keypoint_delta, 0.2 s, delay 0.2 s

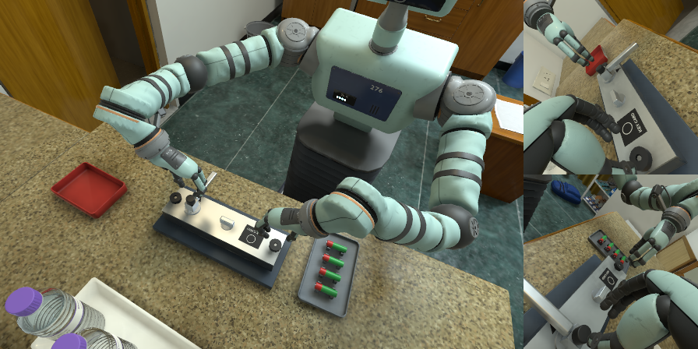R -118 498 345, 0 100 0, 91 0 -42, 27, tips 13 20 104, 20 60 105, 5 59 105. L 75 522 252, 0 100 0, 97 0 -25, 34, tips 13 -16 105, 20 -63 105, 5 -63 105. Base. Camera 646, 6 79 61, 100 -8 0

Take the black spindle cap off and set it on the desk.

R499514500495500501503500497t500499500i500501500m500501500 L500500500505500499496500501t500501500i500500500m500500500 B500500500
